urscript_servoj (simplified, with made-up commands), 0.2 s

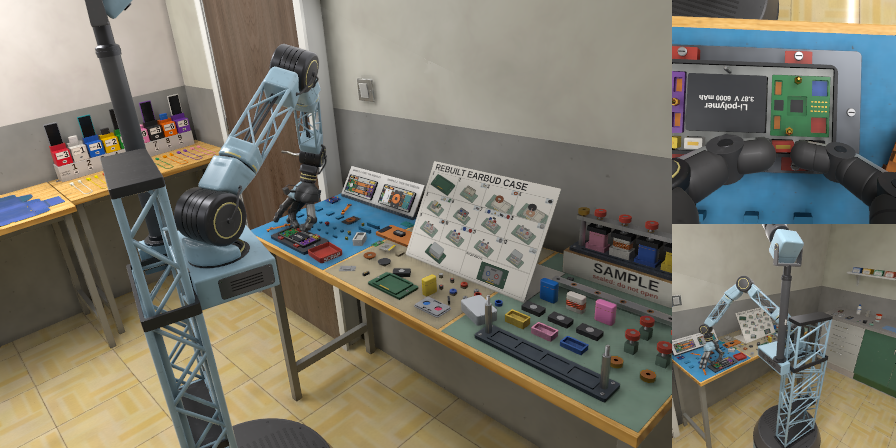R joints -27 50 24 100 -8 52 -50, 435 458 26, -37 -9 -92, -22 97 -1, 11, tips 0 -19 158, 30 115 164, 0 15 160, -30 115 164. Torso joints 555. Camera -138 -1312 851, 34 85 -41, 90 -42 -12
servoj([-0.4798, 0.8805, 0.4261, 1.7484, -0.1450, 0.9064, -0.8682])
rq_move(237)
set_thumb([0.000, -0.019, 0.158])
set_index([0.030, 0.115, 0.164])
set_middle([0.000, 0.015, 0.160])
set_ring([-0.030, 0.115, 0.164])
set_torso([0.555])

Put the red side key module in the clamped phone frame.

servoj([-0.4794, 0.8823, 0.4264, 1.7475, -0.1449, 0.9058, -0.8694])
rq_move(236)
set_thumb([0.000, -0.020, 0.158])
set_middle([0.000, 0.016, 0.160])
